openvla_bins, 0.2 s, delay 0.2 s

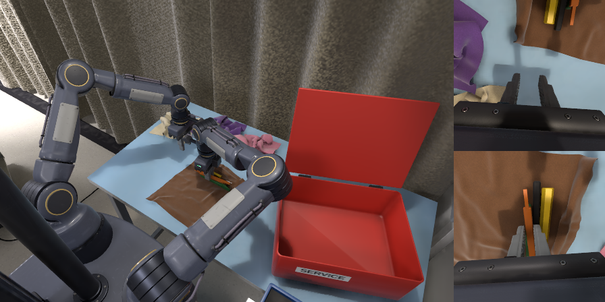R -65 89 1080, 0 70 72, 46 -64 62, 14. L -165 -26 1142, 0 70 71, -53 60 -59, 30. Base. Camera 868, 0 -70 -72

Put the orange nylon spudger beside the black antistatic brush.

128 128 128 128 128 128 20 128 128 128 128 128 128 69 128 128 128
